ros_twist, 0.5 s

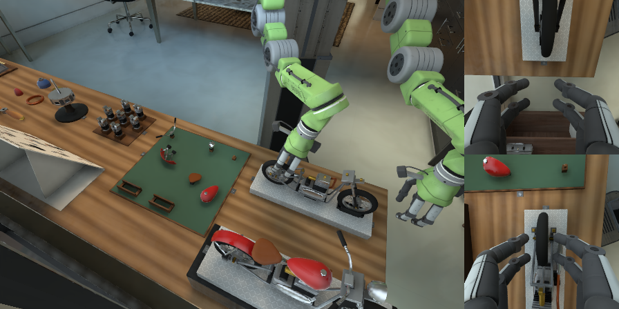R 526 -160 121, -1 -24 -97, -92 39 -9, 38, tips 19 -27 147, 18 27 146, -18 27 147, -18 -27 147. L 680 154 132, 0 0 -100, -91 42 0, 39, tips 19 27 147, 18 -28 146, -18 -27 147, -18 27 146. Base. Camera 989 -327 689, -66 1 -75, -1 100 2

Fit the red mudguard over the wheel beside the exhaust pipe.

right_twist: {linear: {x: -0.011, y: -0.053, z: 0.068}, angular: {x: 0.08, y: 0.02, z: 0.04}}
right_gripper: {position: 0.039}
right_thumb: {thumb_x: 0.000, thumb_y: 0.000, thumb_z: 0.000}
right_index: {index_x: 0.000, index_y: 0.003, index_z: 0.001}
right_middle: {middle_x: 0.000, middle_y: 0.000, middle_z: 0.000}
right_ring: {ring_x: 0.000, ring_y: 0.000, ring_z: 0.000}
left_twist: {linear: {x: 0.000, y: 0.001, z: 0.000}, angular: {x: 0.00, y: 0.00, z: 0.00}}
left_gripper: {position: 0.039}
left_thumb: {thumb_x: 0.000, thumb_y: 0.000, thumb_z: 0.000}
left_index: {index_x: 0.000, index_y: 0.000, index_z: 0.000}
left_middle: {middle_x: 0.000, middle_y: 0.000, middle_z: 0.000}
left_ring: {ring_x: 0.000, ring_y: 0.000, ring_z: 0.000}
cmd_vel: {linear: {x: 0.000, y: 0.000}, angular: {z: 0.000}}
